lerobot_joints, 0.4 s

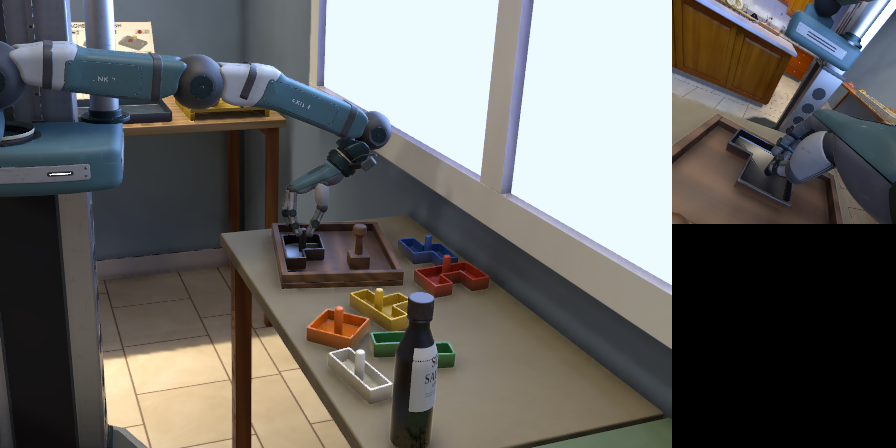R joints -95 87 26 111 -160, 35 539 64, 22 -13 -97, -18 -98 9, 6, tips 16 36 124, 24 56 126, 7 57 126. Torso joints 633. Base. Camera 1520 240 647, -91 22 -35, 22 97 4
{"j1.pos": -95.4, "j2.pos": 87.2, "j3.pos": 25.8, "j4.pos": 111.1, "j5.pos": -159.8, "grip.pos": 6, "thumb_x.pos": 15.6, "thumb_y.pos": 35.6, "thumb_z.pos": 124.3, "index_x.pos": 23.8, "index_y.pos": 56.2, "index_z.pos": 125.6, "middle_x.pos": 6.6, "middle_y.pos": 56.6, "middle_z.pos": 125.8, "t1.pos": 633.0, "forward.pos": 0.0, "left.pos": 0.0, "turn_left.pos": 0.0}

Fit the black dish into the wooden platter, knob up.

{"j1.pos": -95.4, "j2.pos": 88.2, "j3.pos": 24.4, "j4.pos": 111.9, "j5.pos": -160.0, "grip.pos": 0, "thumb_x.pos": 16.8, "thumb_y.pos": 46.8, "thumb_z.pos": 121.0, "index_x.pos": 22.5, "index_y.pos": 50.3, "index_z.pos": 123.5, "middle_x.pos": 5.6, "middle_y.pos": 51.1, "middle_z.pos": 123.1, "t1.pos": 633.1, "forward.pos": 0.0, "left.pos": 0.0, "turn_left.pos": 0.0}
